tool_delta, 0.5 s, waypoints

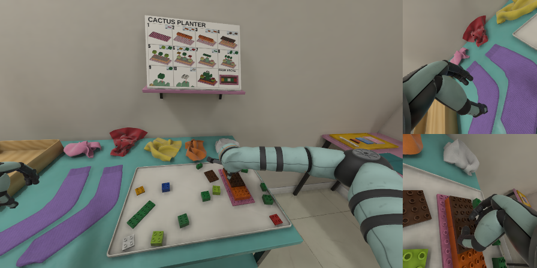R 160 451 418, 1 100 0, 57 0 82, 9, tips 15 24 91, 15 55 92, 5 36 62. L -426 319 216, 0 100 0, 33 0 -95, 53, tips 13 -6 104, 18 -72 106, 3 -72 105. Base. Head -15 18. Camera 505, 3 51 86, 100 -6 0

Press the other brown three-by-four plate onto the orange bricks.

R569487509500500472499t500500500i500499500m500500501 L500499501500500500501t500499500i500499500m500500500 B500500500 E500500
